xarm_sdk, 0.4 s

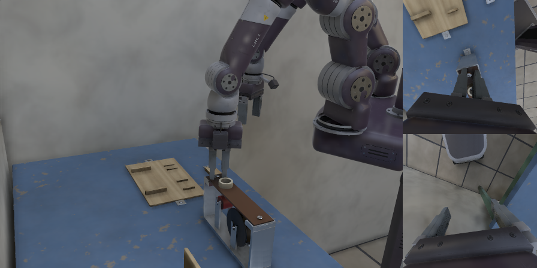R 413 -17 106, 0 0 -100, 0 100 0, 94. L 252 453 129, 0 1 -100, -86 -52 0, 17. Base. Camera -167 1170 550, 51 -78 -37, -83 -56 3
right.set_servo_cartesian([412.9, -17.3, 106.0, -179.9, -0.1, -180.0])
right.set_gripper_position(850)
left.set_servo_cartesian([252.3, 453.3, 128.7, -179.7, 0.3, -59.0])
left.set_gripper_position(150)
base.move(0.0, 0.0, 0.0)

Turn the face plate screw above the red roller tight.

left.set_servo_cartesian([252.9, 453.4, 128.9, -179.6, 0.1, -7.2])
base.move(0.0, -0.1, 0.0)
